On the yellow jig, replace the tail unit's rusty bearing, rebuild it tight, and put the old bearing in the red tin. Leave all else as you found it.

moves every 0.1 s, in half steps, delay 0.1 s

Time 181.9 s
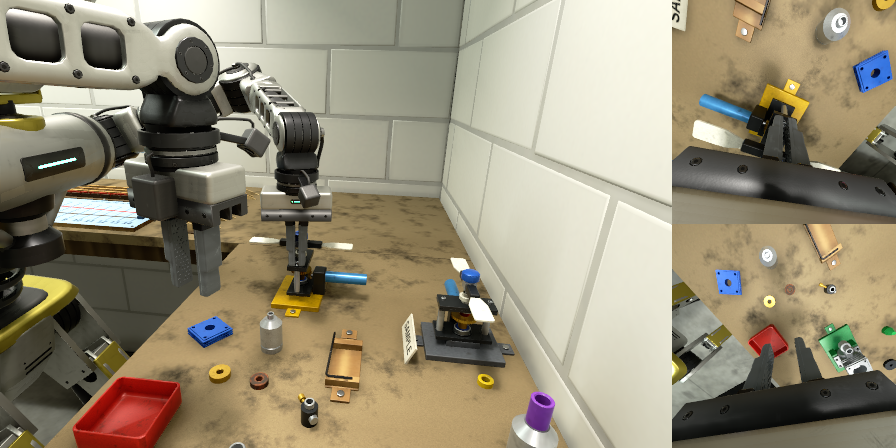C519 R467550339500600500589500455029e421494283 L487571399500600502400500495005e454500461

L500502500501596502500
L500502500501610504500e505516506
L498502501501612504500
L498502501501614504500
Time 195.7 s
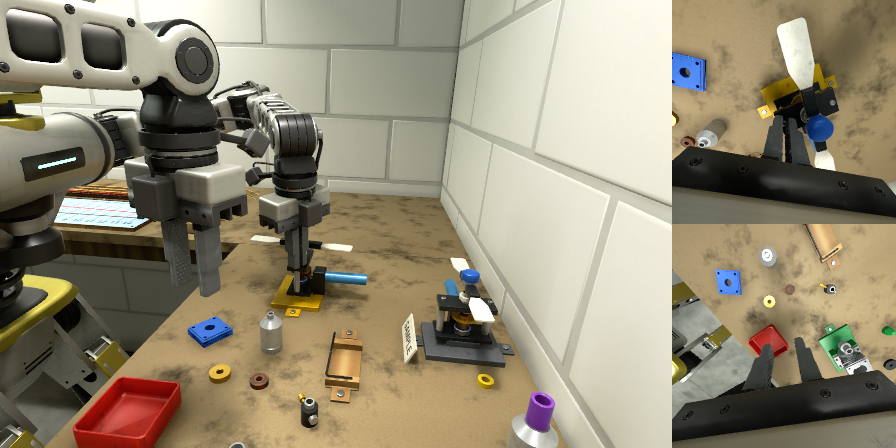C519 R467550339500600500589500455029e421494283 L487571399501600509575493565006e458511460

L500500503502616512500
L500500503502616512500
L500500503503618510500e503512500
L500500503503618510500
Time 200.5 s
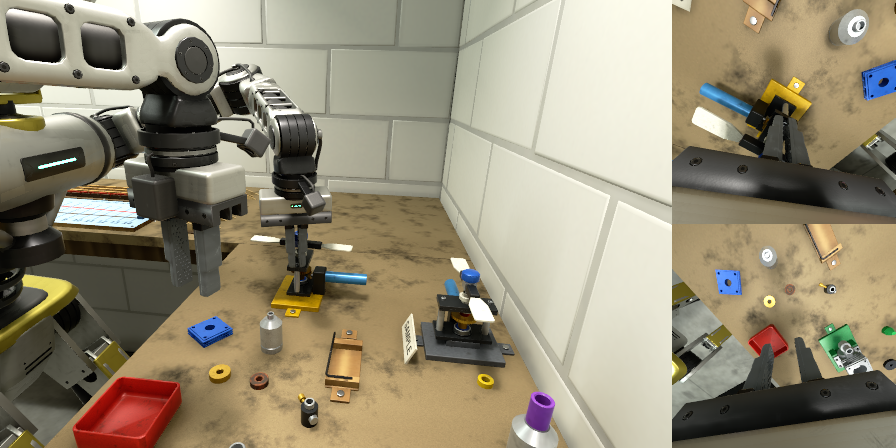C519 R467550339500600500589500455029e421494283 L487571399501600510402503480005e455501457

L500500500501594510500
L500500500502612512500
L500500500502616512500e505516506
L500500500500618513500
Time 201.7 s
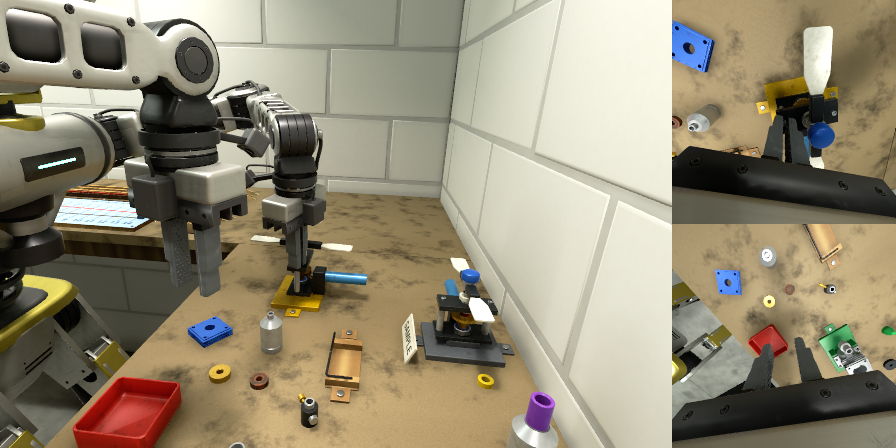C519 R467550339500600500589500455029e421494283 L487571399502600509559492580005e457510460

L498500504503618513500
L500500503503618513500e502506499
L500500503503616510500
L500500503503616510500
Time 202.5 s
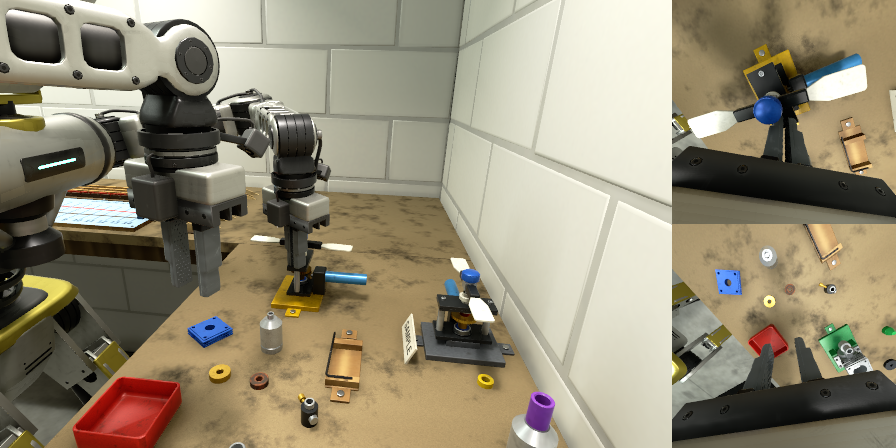C519 R467550339500600500589500455029e421494283 L487571399501600509566506425005e458515460

L501502502502616512500
L501502502503616510500
L501502502502618512500e500504500
L501502502502618512500
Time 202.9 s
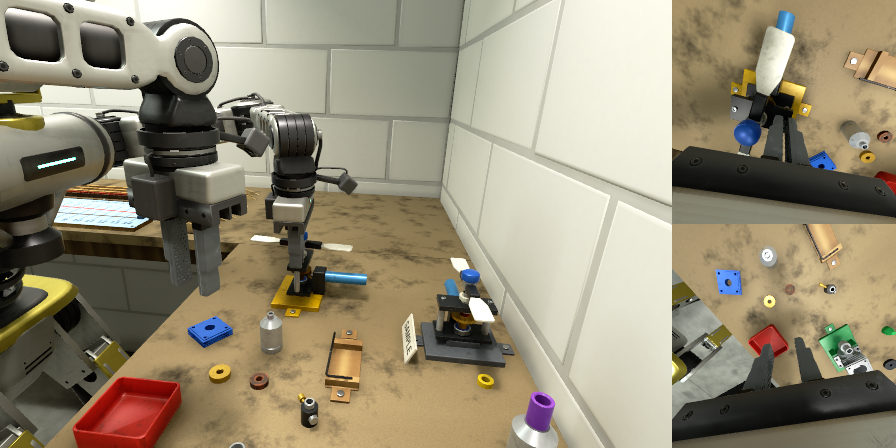C519 R467550339500600500589500455029e421494283 L487571399501600509482509402005e459517461

L501502502502600509510
L501502502501518502507
L500502500499430493500e498492501
L499502498498390488500
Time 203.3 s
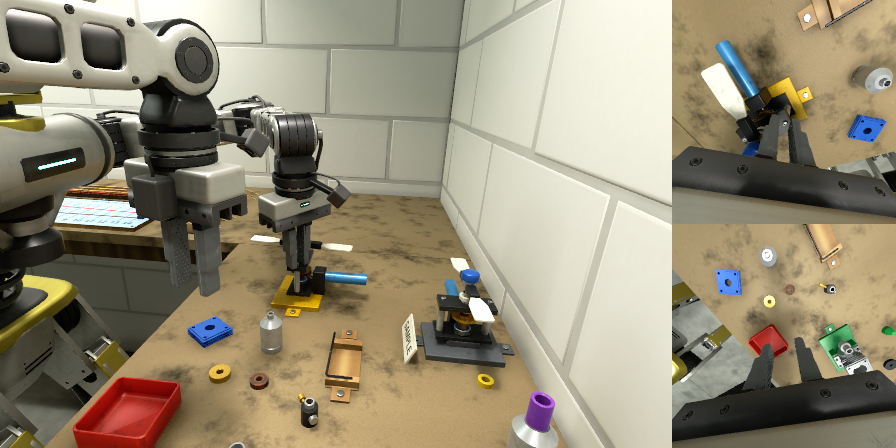C519 R467550339500600500589500455029e421494283 L487571399501600510431508428012e459518461

L500502500498382488500
L502502499498382488500e499492498
L502502499498382488500
L502502499498384488500
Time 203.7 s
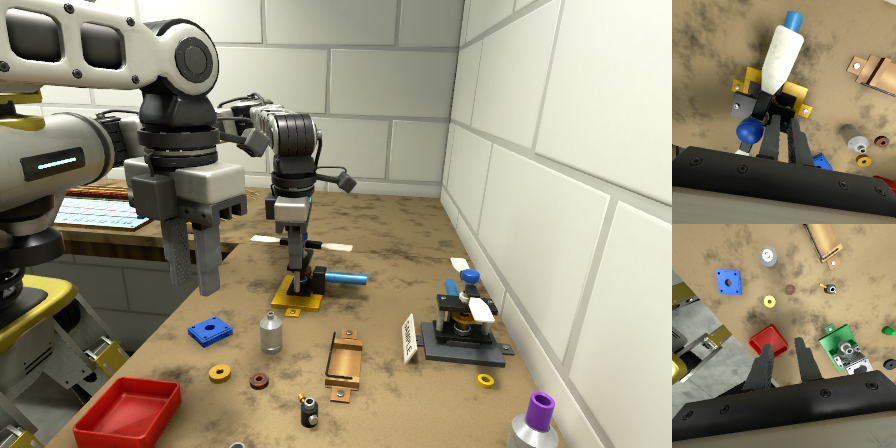C519 R467550339500600500589500455029e421494283 L487571399501600509511509401012e458516461

L502502499499384490500e499488496
L503500500499382490500
L501500502498382488500
L500500500500384487500e497490500
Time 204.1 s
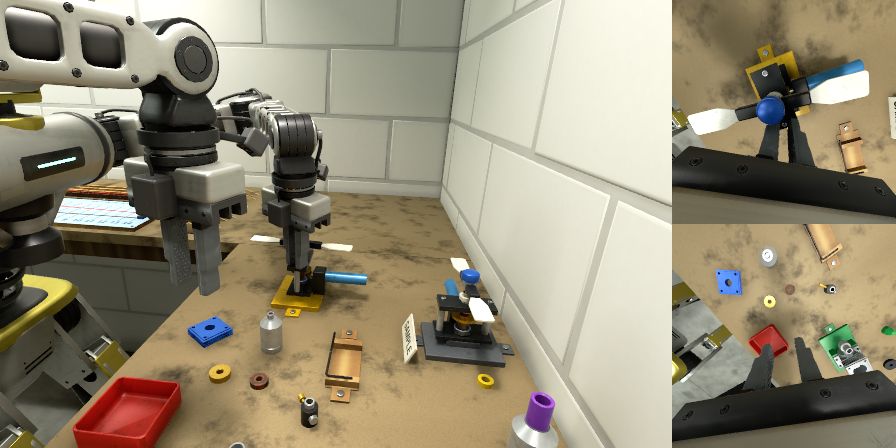C519 R467550339500600500589500455029e421494283 L487571399501600509584504446012e458514460

L500500500501384489500
L502502499499384490500e497488497
L500502500498384488500
L500502500498384488500
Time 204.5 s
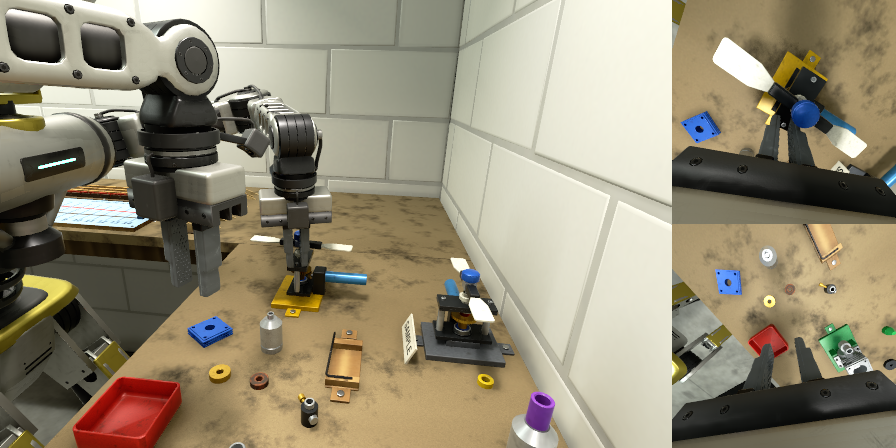C519 R467550339500600500589500455029e421494283 L487571399501599510595496532012e458512460

L502502499498382488500e497488497
L502502499498382488500
L500500500498384488500
L500500500498384488500e496486498
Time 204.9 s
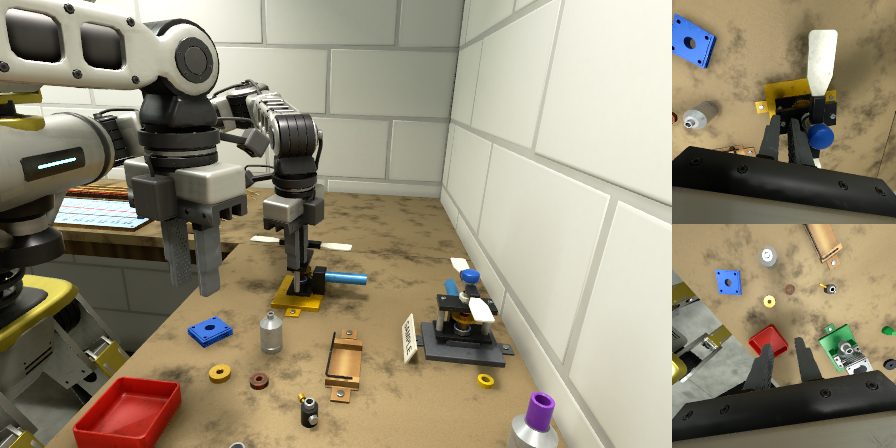C519 R467550339500600500589500455029e421494283 L487571399501599510534490594012e457509459

L500500500498384488500
L500500500498384488500e496484495
L500500500499390490500
L500500500500432494500
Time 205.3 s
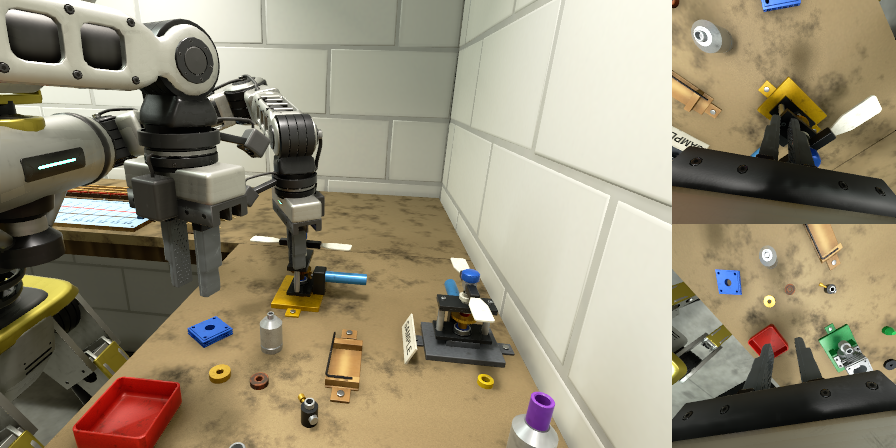C519 R467550339500600500589500455029e421494283 L487571399501600510448492585012e456506459

L502500499499478498500
hold
L500500500500500500500
hold
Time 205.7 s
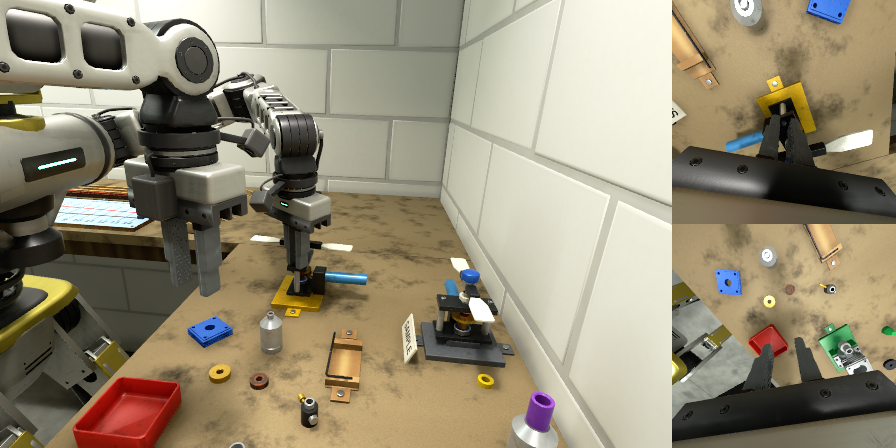C519 R467550339500600500589500455029e421494283 L487571399501600509425494566012e456506458

L500500500500500500488
hold
hold
hold
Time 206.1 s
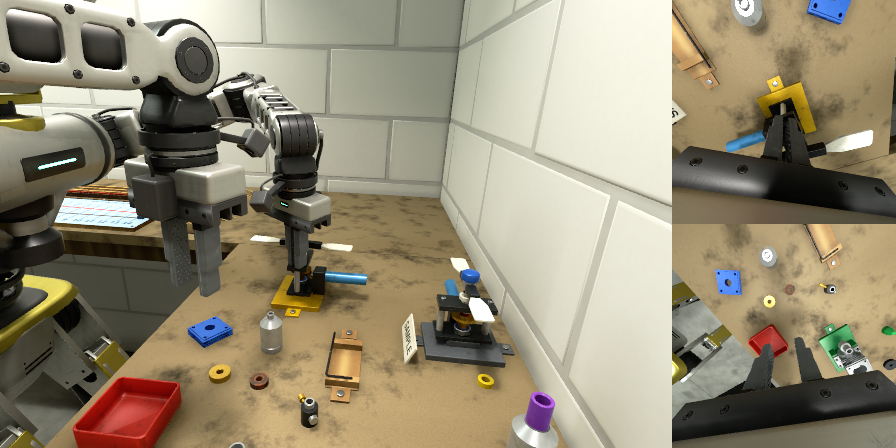C519 R467550339500600500589500455029e421494283 L487571399501600510425494566006e456505458

L498500501500508500500
L498500501501550504500
L498502501502594509500e503508503
L498502501502612512500
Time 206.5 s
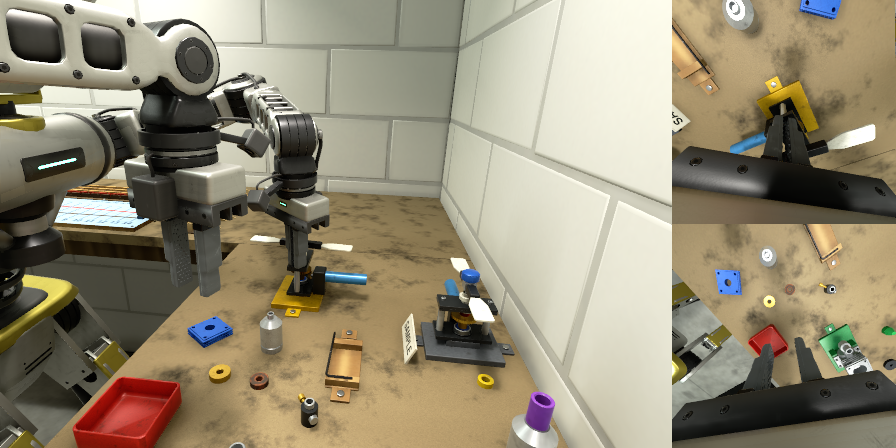C519 R467550339500600500589500455029e421494283 L487571399501600509437494577005e456506459

L498502501502614512500
L498502501502614512500e503512500
L498502501502616512500
L498502501503616510500
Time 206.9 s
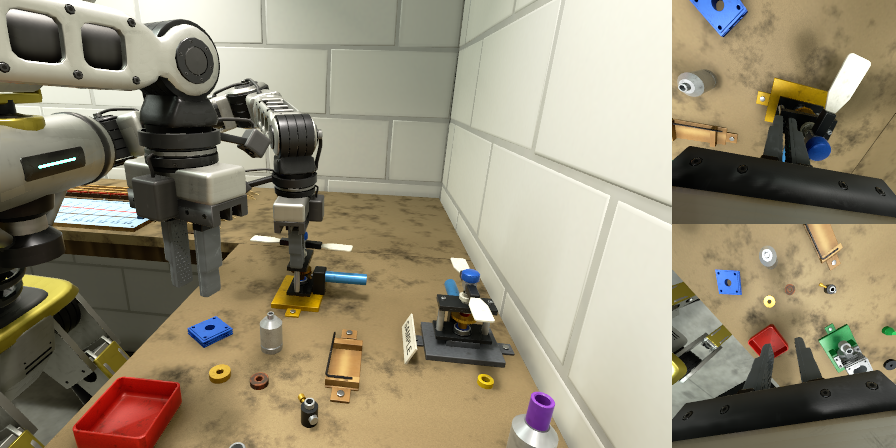C519 R467551339500600500589500454029e421494283 L487571399502600509518491598005e457509460

L500502503503616510500e503510500
L500502503502616512500
L500502503502616512500
L500502503503616510500e501506502
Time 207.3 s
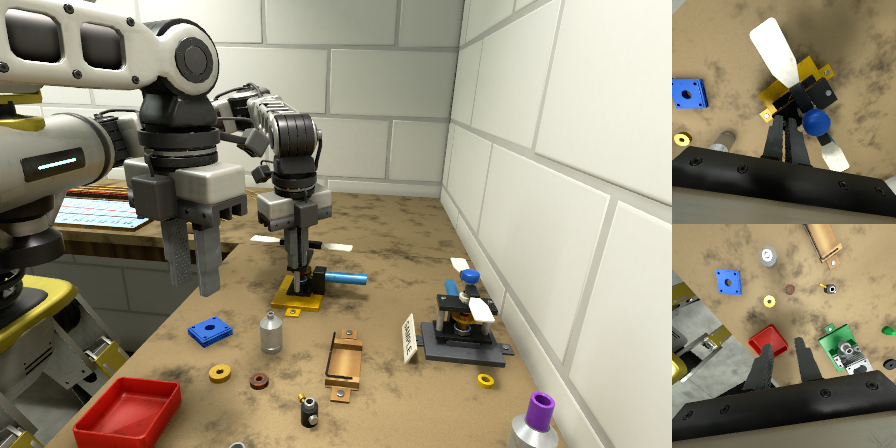C519 R467550339500600500589500455029e421494283 L487571399501600509588495547006e458512460

L500502503503614510500
L500502503503614510500
L500502503502616512500e501508502
L501502502502616512500
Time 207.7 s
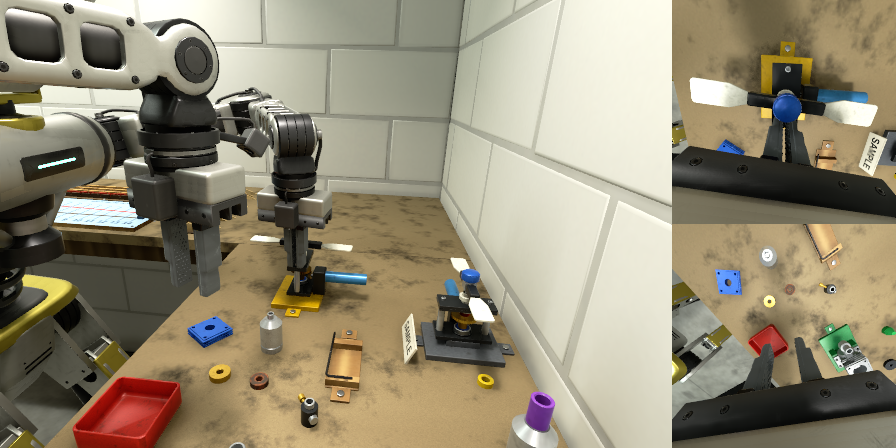C519 R467550339500600500589500455029e421494283 L487571399501600509593502463006e458514460

L500502500502616512500
L500502500502616512500e502508499
L498502501502616512500
L498502501502618512500
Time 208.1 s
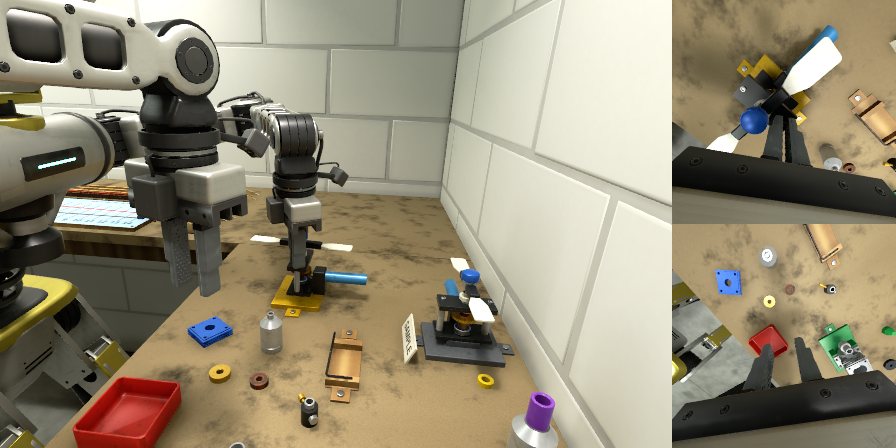C519 R467550339500600500589500455029e421494283 L487571399501600509529509405006e458516460

L498502501502618512500e502506499
L501502502502616512500
L501502502501608510510
L501502502501566507507
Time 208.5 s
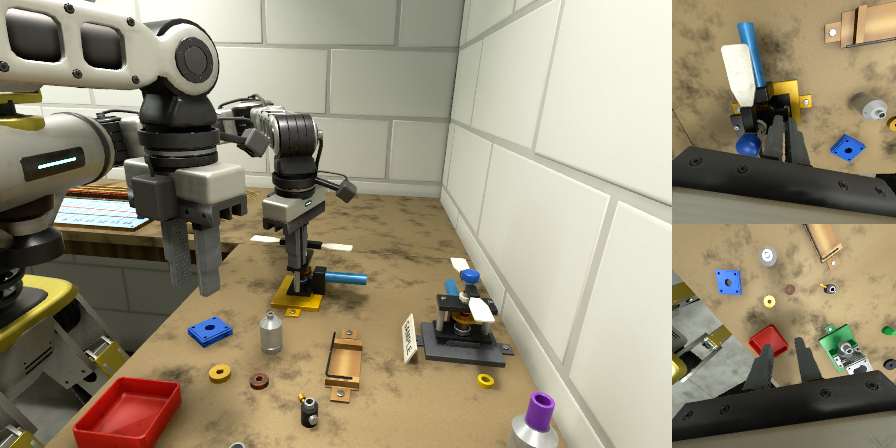C519 R467550339500600500589500455029e421494283 L487571399501600510444508418005e459517460

L501502502501522502500
L500502500500504500500
hold
hold
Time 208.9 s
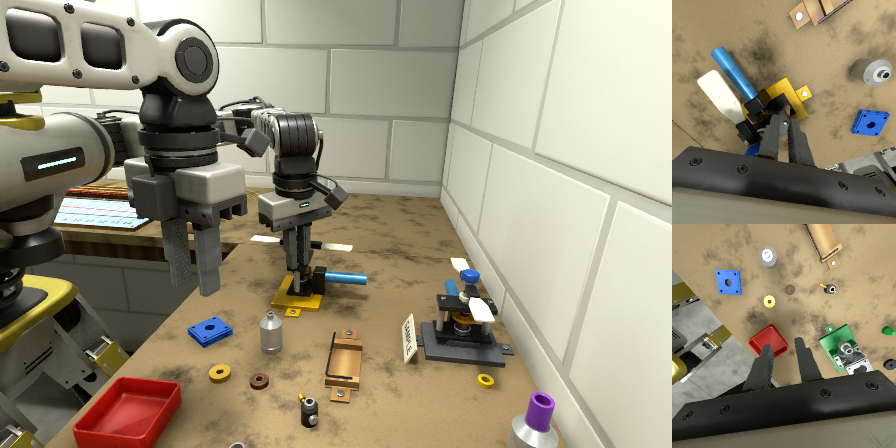C519 R467550339500600500589500455029e421494283 L487571399501600510422507438012e459518461

L500474497e497480497
L498446494e495466494
L499426493e494462490
L500424494500496500500e494462487
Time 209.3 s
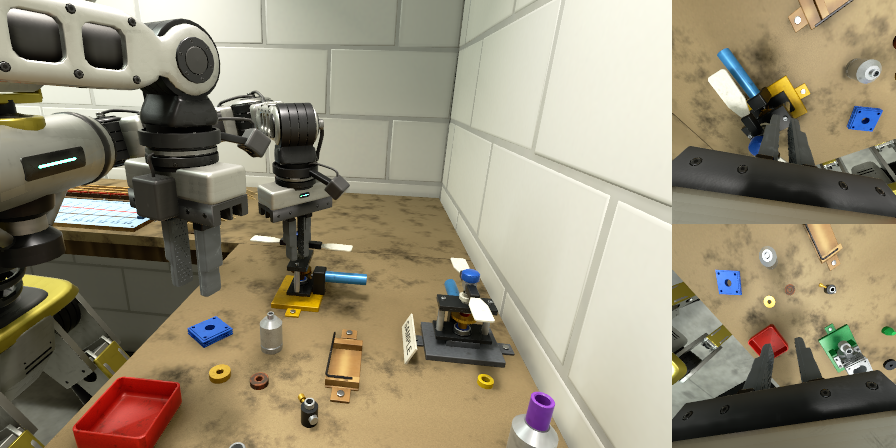C519 R467550339500600500589500455029e421494283 L487566399501600509422507438012e458515460

L500442500499474498500
L500470503499450496504
L502488506498432494500
L501496504498422494500
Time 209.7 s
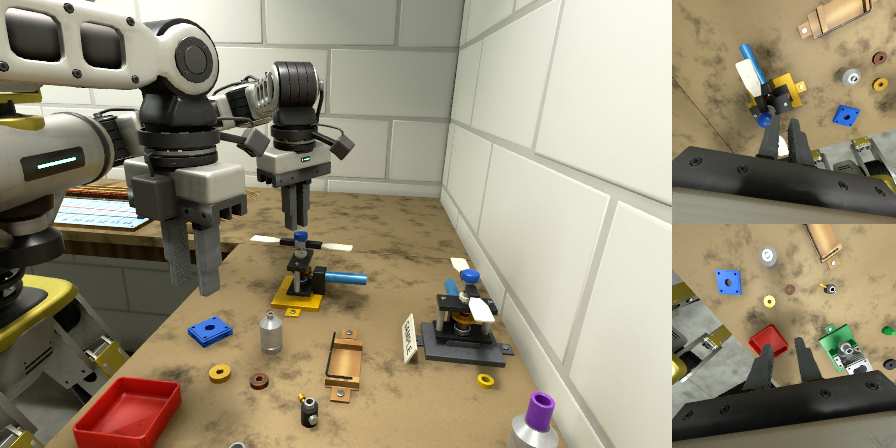C519 R467550339500600500589500455029e421494283 L487553398501600509436507424016e457508459

L500498506498420494500e495488507
L501500507499420493504
L501500507498418494500
L501500507498418494500
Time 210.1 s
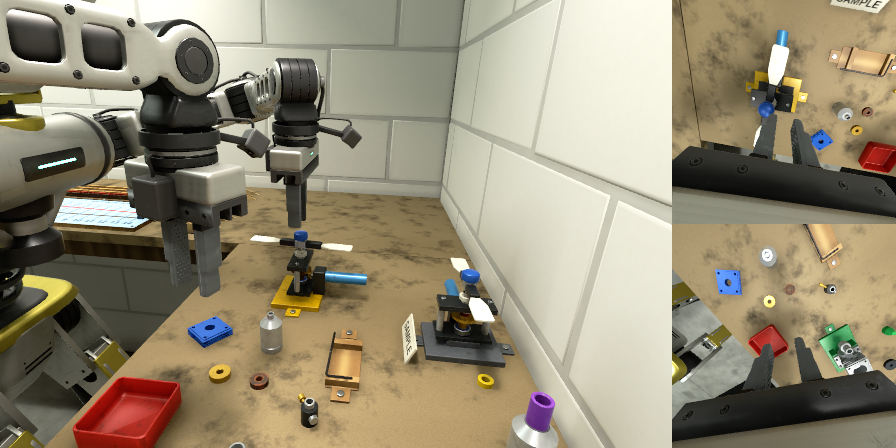C519 R467550339500600500589500455029e421494283 L487553400501600508491508401020e456507460

L501500507498420494500e495490510
L500500506498420494504
L501500507498418494500
L501500507497418497500e494488508
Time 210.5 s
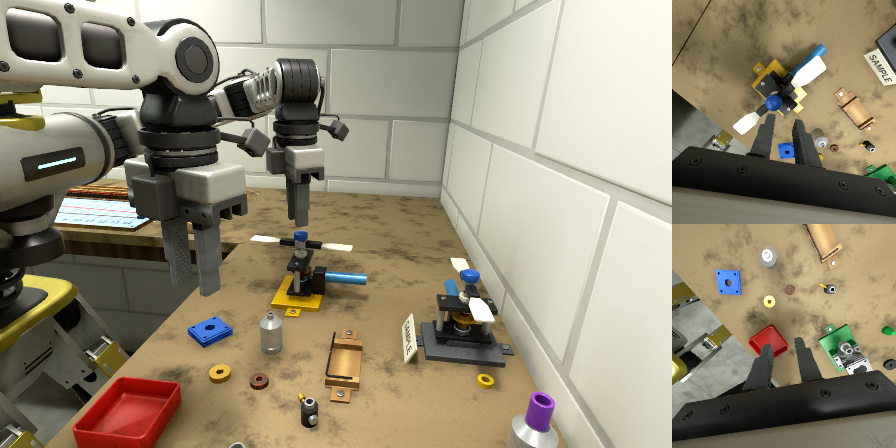C519 R467550339500600500589500455029e421494283 L487553401501600506551505414024e455505462

L501500507497420497500
L501500507497420497504
L501502507497418497500
L502500506497418497500e494488505
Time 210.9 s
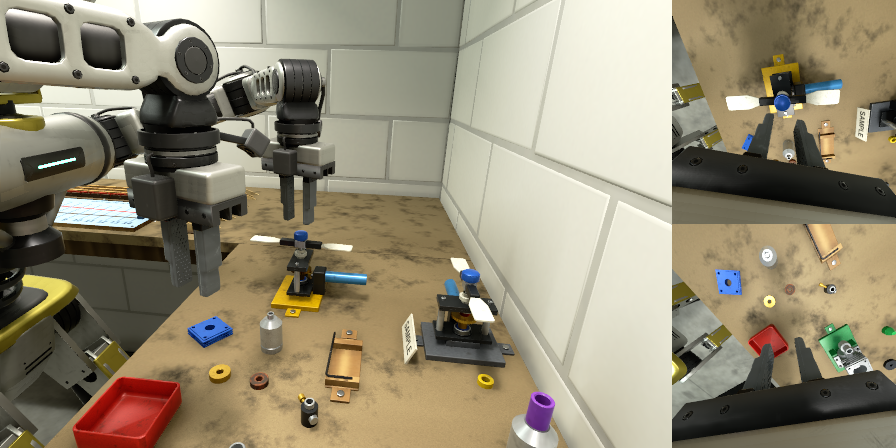C519 R467550339500600500589500455029e421494283 L487553403500600504592501460028e454503464

L500498506497420497500
L500500506499420498504
L501500507499418498500e494488505
L501500507499418498500
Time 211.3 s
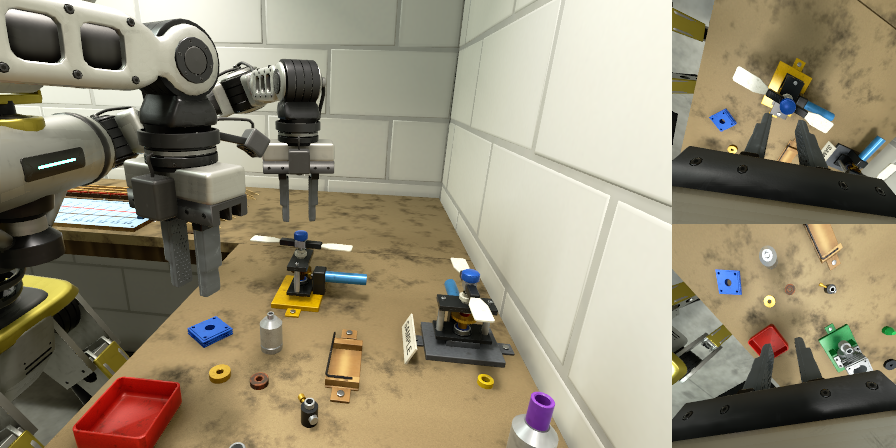C519 R467550339500600500589500455029e421494283 L487553404500600503598499521032e453501466

L501500507499420498500
L501500507499420498504e492488506
L501500507499418498500
L501500507497418500500
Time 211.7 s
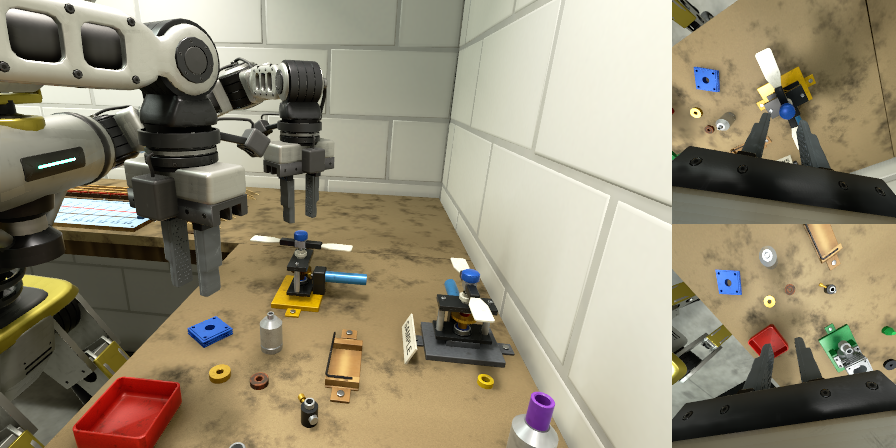C519 R467550339500600500589500455029e421494283 L488553406500600502567498574036e451499467

L501500507497422500500e491486505
L500500506499430498500
L498500501499458498500
L501500502500486500500
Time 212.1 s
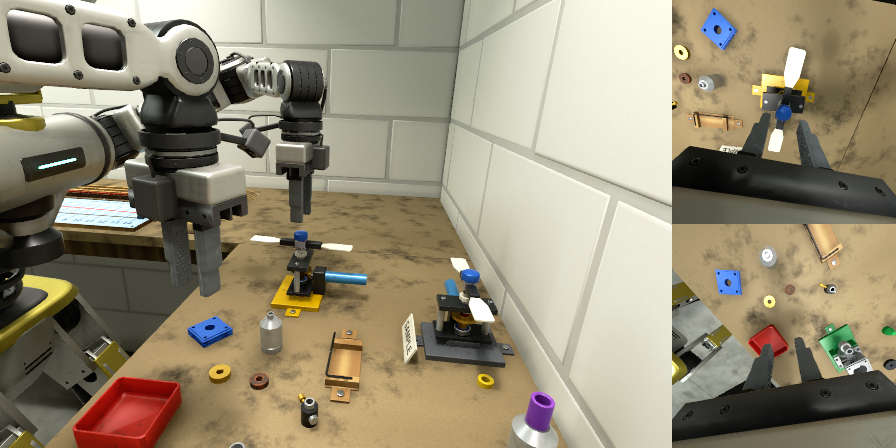C519 R467550339500600500589500455029e421494283 L488553407500600500515500599036e450496468

hold
hold
L500524497
L500546497
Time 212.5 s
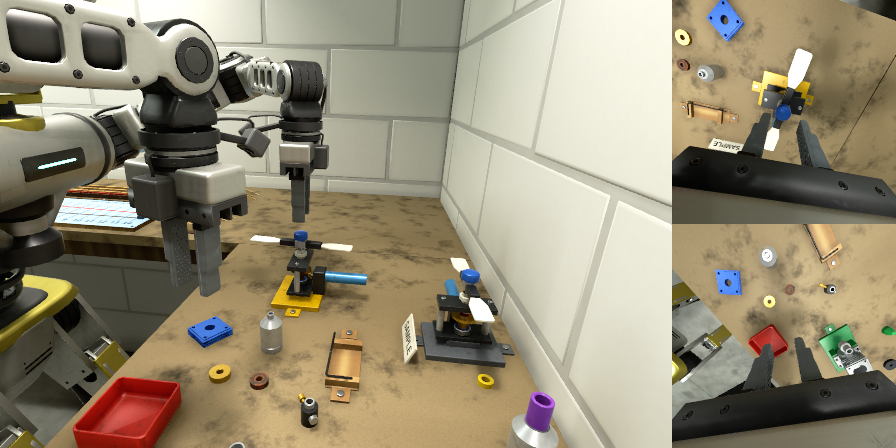C519 R467550339500600500589500455029e421494283 L488553407500600500508500600036e450496468

L502546499
L500536500500500500464
L500520500
hold
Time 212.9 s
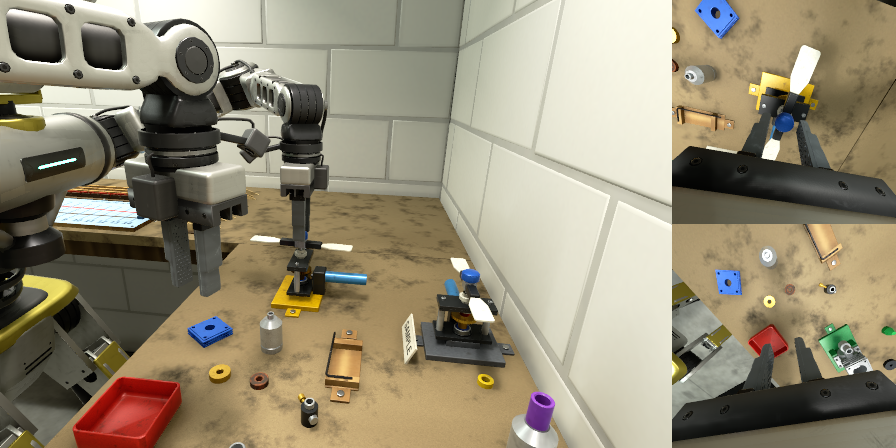C519 R467550339500600500589500455029e421494283 L488562407500600501508499600036e451500469

hold
L500500500500508500500
L500500500500548500500e500502503
L500502500500590500500
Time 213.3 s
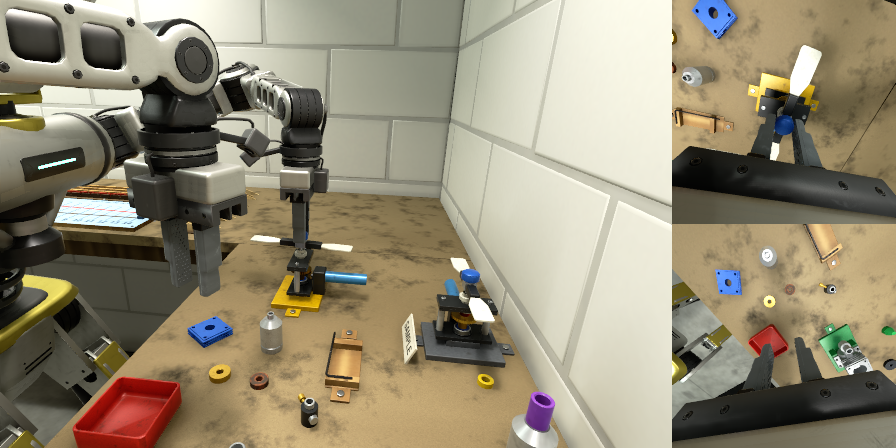C519 R467550339500600500589500455029e421494283 L488563407500600501511499599024e452500469

L501500502500610500500e505516506
L501500502500614500500
L500500500500616500500e505516503
L500502500500616500500
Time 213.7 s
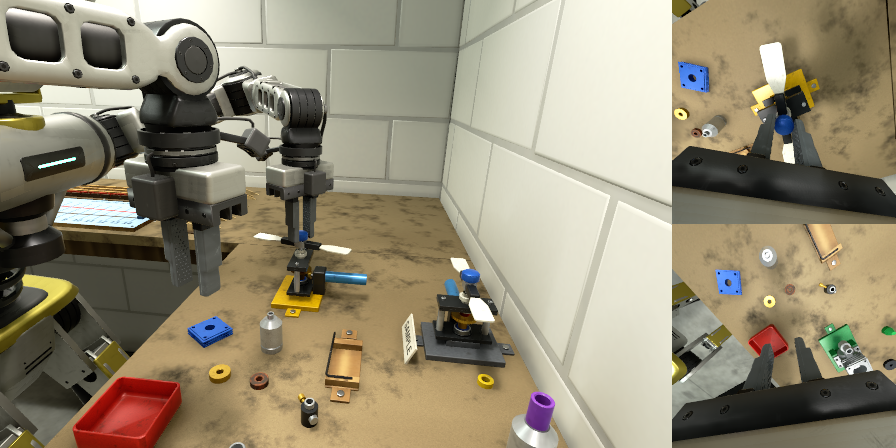C519 R467550339500600500589500455029e421494283 L488563407500600500576500565024e453503470

L500500500500616500500e504514502
L501500502500616500500
L501500502500616500500e504512499
L502500499500618500500
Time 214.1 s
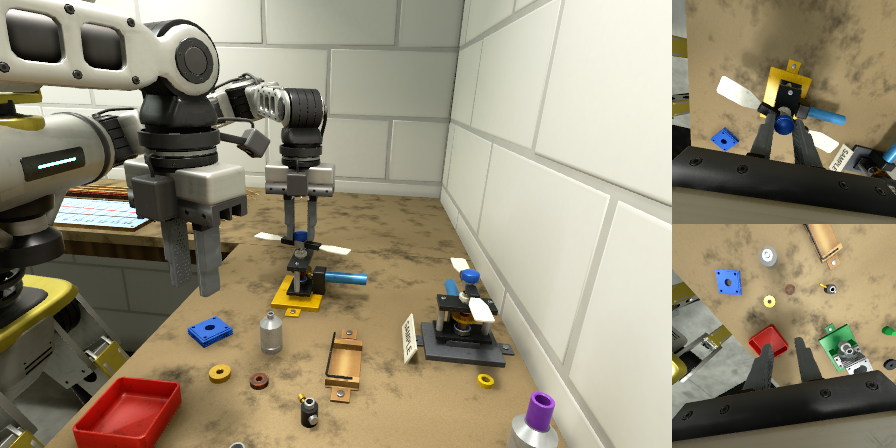C519 R467550339500600500589500455029e421494283 L488563407500600500599500484025e454507471

L502500499500616500500
L500500500500608500500e503510500
L500500500499568498500
L500500500499526498500
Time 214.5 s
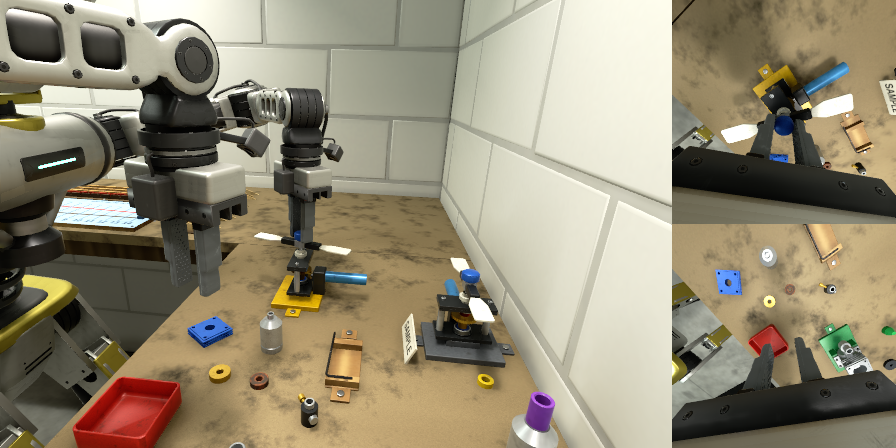C519 R467550339500600500589500455029e421494283 L488563407500600500553500415025e454510471

hold
hold
L500500500500476500500
L500500500500454500514
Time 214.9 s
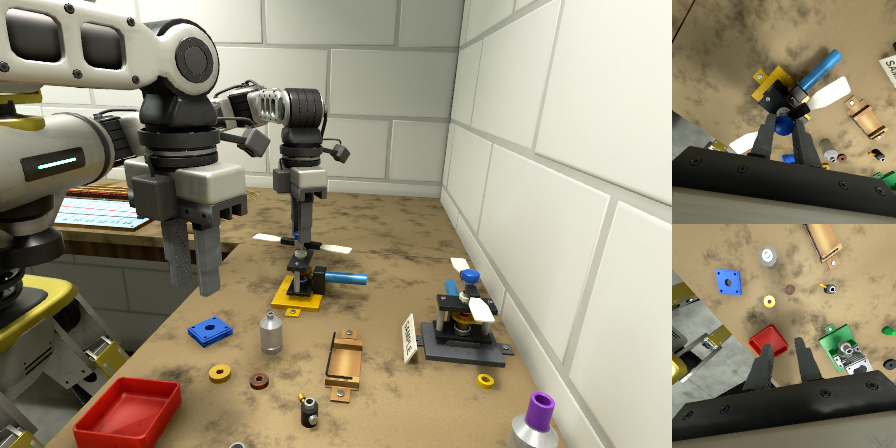C519 R467550339500600500589500455029e421494283 L488563407500600500543500410024e454510471

L500500500500466500500
hold
hold
L500496500
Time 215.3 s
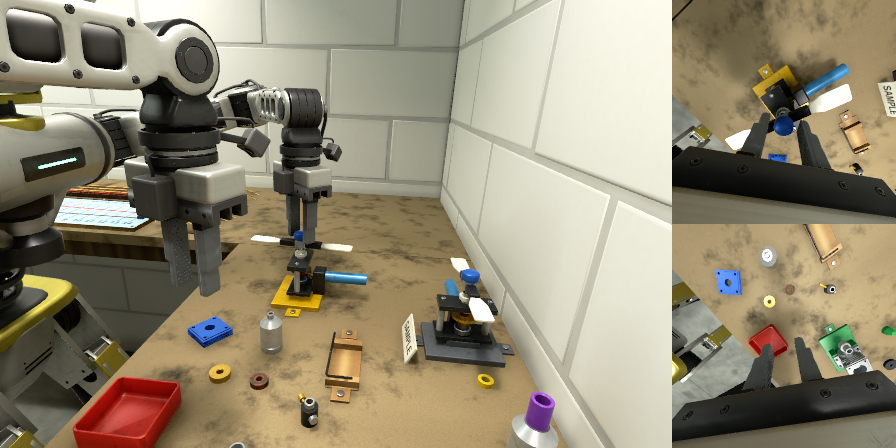C519 R467550339500600500589500455029e421494283 L488563407500600500562500422038e454510471

L500476500
L499452498e495474494
L497436500e492464491
L493428501497502500500
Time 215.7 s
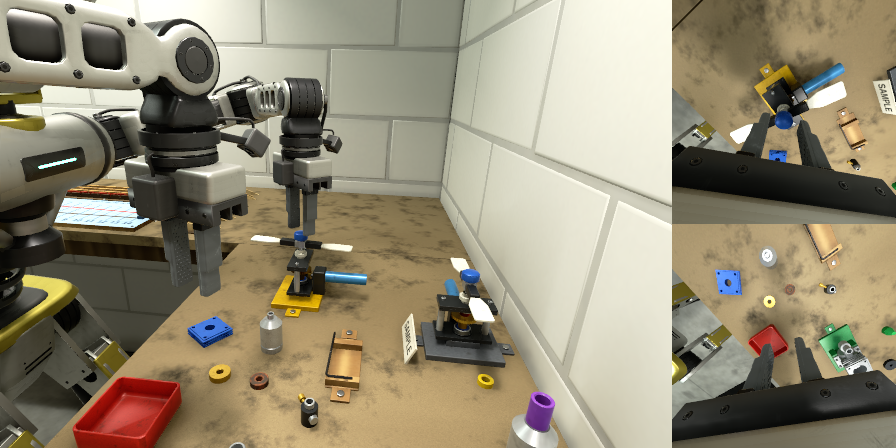C519 R467550339500600500589500455029e421494283 L488557407500600500562500421038e454507471

L483430501483512499500
R504502502 L472436501468522493497
R526512518500492500500 L463440503460528490500
R551526535500486500500 L460440502457530489500
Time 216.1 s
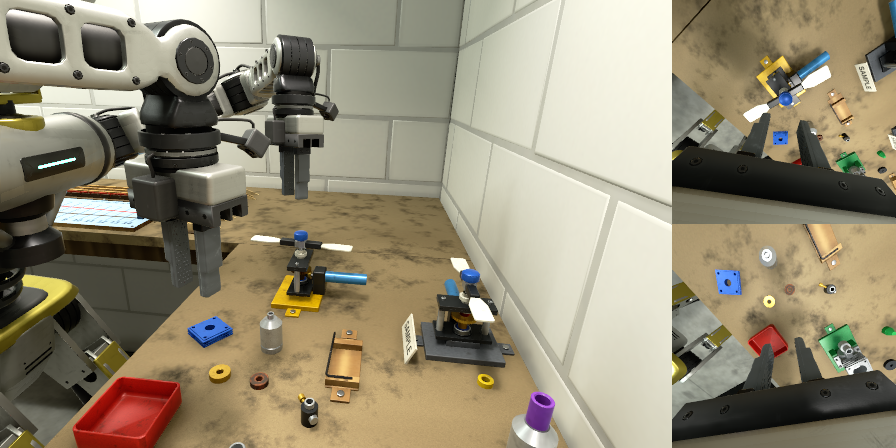C519 R467551339500600500589500454029e422494283 L484542407503599487555488417035e450503477

R570536548500482500500 L460442502458530488500e463518568
R579540553500478500497 L459440504459528485497e459516563
R583542555500476500500 L459438504459526482500
R586542558500476497500 L460440505460526481500
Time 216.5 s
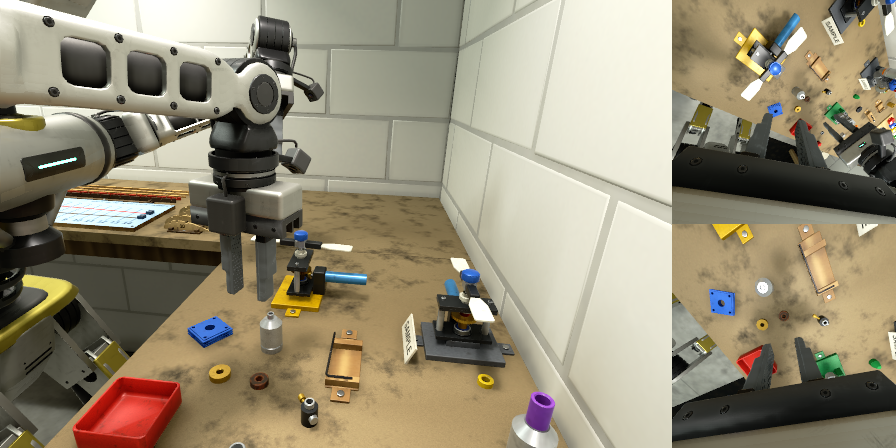C519 R481558349499600500594501467026e435496294 L475528408506589455532456416032e441507492

R586544558500476497500 L464444504463522481500
R579544553502478499500 L470452502470516483500
R557546536500484500500 L482474500484510490500
R531544518499492498500 L494492500495504497500
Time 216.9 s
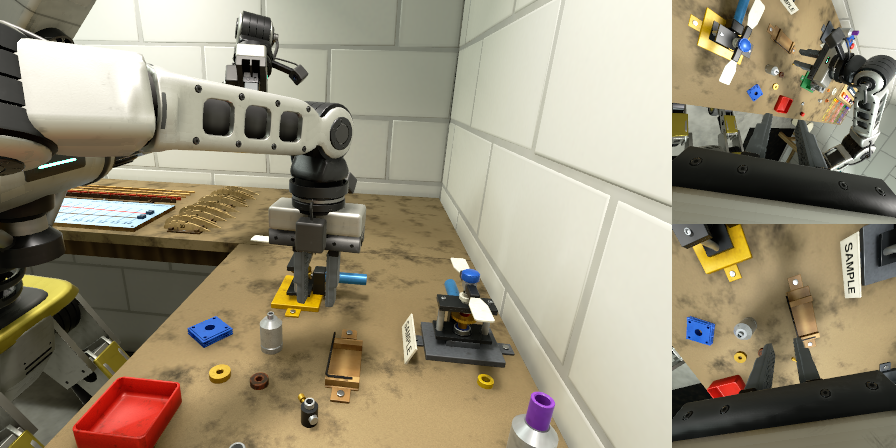C519 R499567362499600500599501484026e448504312 L467516409509573432511431428032e434512502

R512528505500496497500
L500500500
R500500500
hold
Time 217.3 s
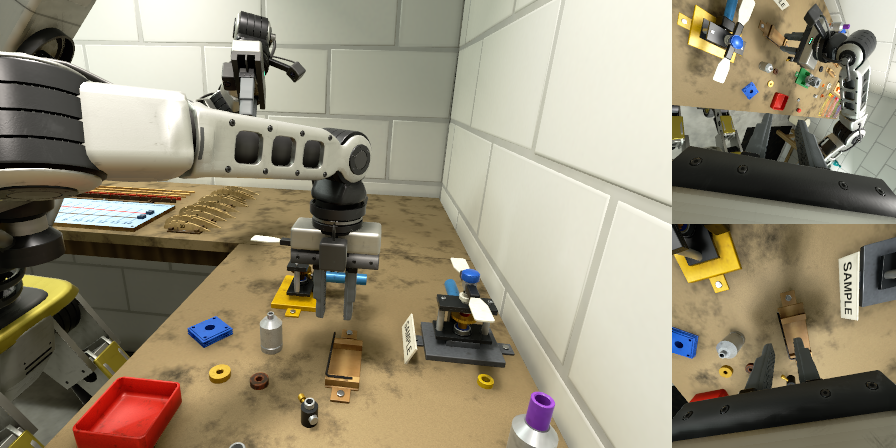C519 R503574364500600500599500489026e450509316 L466515408509571430508429430032e433513502

R500502500
R498524501
R497548500e503512500
R497558500e507522502
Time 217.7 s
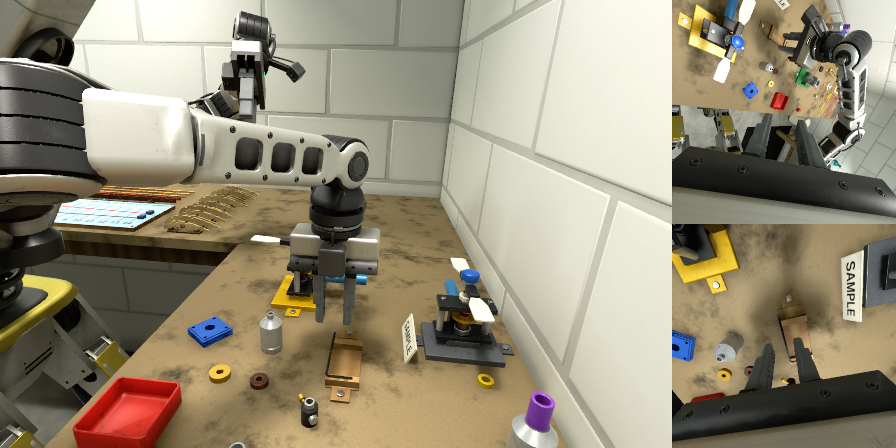C519 R503577365500600500599500489026e451510316 L466515409509571430509429430032e433513502

R498556501e507526502
R498544501
R500530500
R500514500
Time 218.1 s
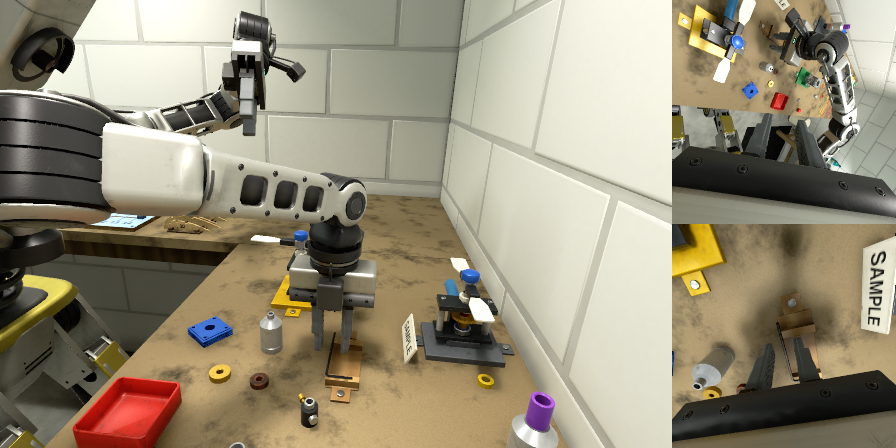C519 R503588365500600500599500489026e452514317 L466515409509571430509429430032e433513502

R500504500
hold
R500500500500500500474
hold
hold
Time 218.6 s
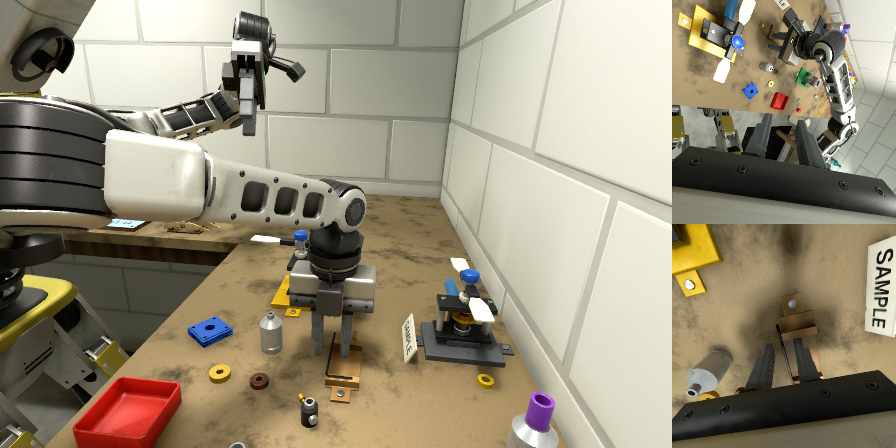C519 R503589365500600500599500489015e452515317 L466515409509571430509429430032e433513502

hold
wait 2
R500468500
R500432500
R500408500
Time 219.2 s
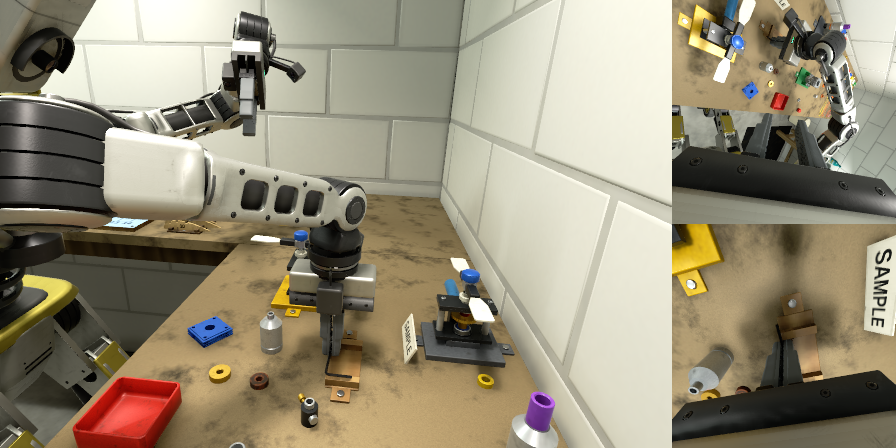C519 R503587365500600500599500489002e452514317 L466515409509571430509429430032e433513502

R498398501
R488396505
R479404510501504502500
R478434514507528502500e483462496
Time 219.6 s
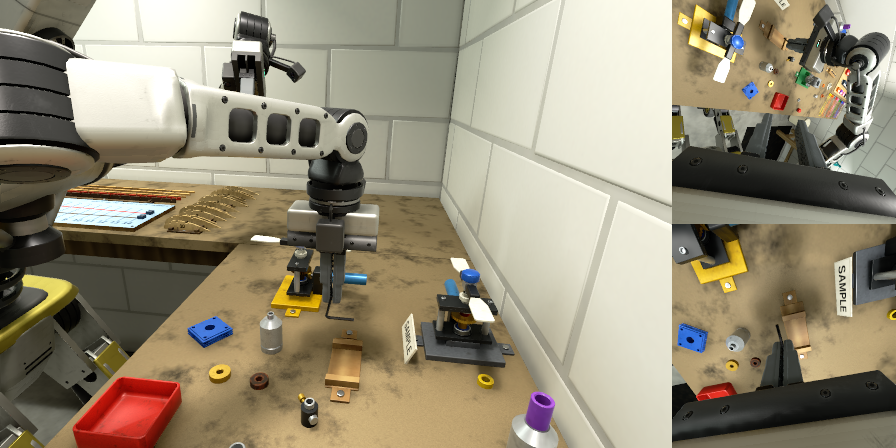C519 R502565365500600500599500489002e449504316 L466515409509571430509429430032e433513502

R480464514514556504500
R482480513518570509500
R480484514520574512500
R479484515519576513500
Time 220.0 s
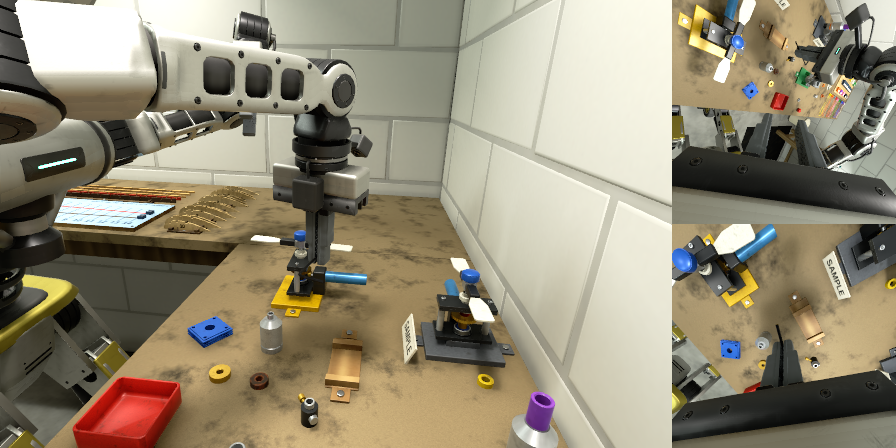C519 R497554368499600510589506455002e445498313 L466515409509571430509429430032e433513502

R478484514519576516500
R476488515520574520500e482486476
R475488516519574523500
R473488518516574525500
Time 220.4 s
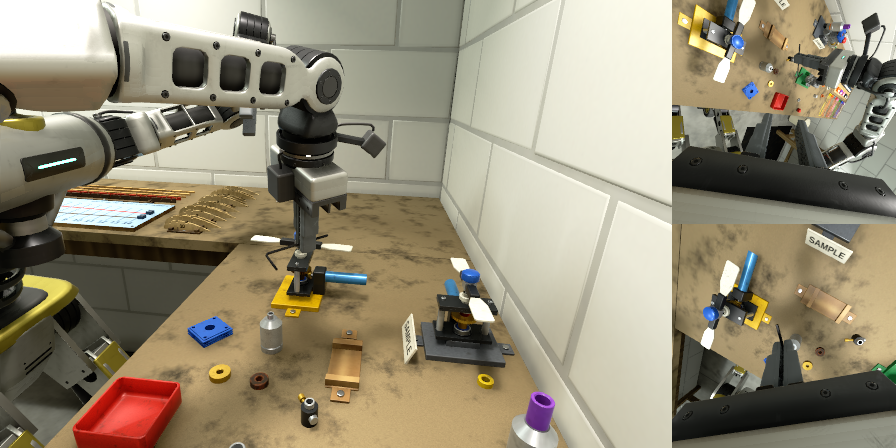C519 R492551371497597526548524416002e442496307 L466515408509571430509429430032e433513502

R471490519516572528500
R470490517517572533500
R470490517517570535500
R470490517515568537500
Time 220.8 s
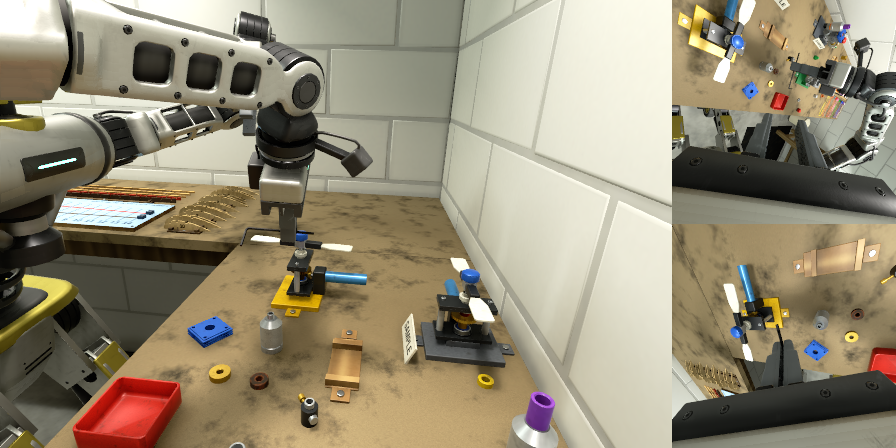C519 R486549375495591540490540409002e438494302 L466515409509571430509429430032e433513502

R471490519515568540500 L500502497
R471488519515566542500e479486484 L503516485
R470488517516564544500e479486484 L504532468
R472488516516562547500e480490483 L506546455
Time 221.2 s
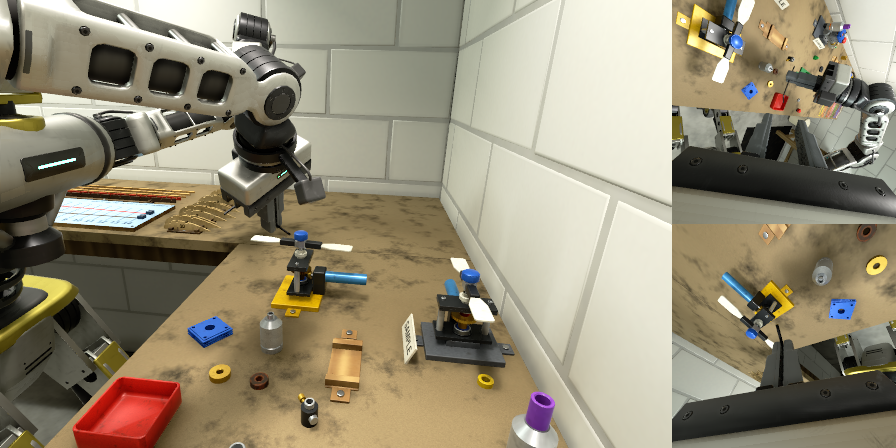C519 R479546379493584554435538434002e434492298 L466516407509571430509429430032e434513502

R472490516516560550500 L506554448
R472490516514556551500 L505548454e521508482
R475490514512548548500 L503534466e515502484
R484494509506528529500 L501518483e508500491
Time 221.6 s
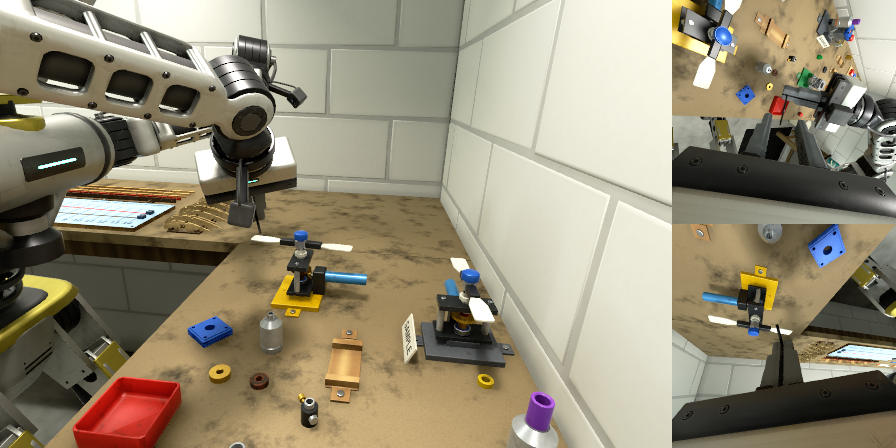C519 R473544383492574567404512475002e429490294 L468527397509571430509429430032e439515498

hold
L500500500
R503500500500500500500
L500500497
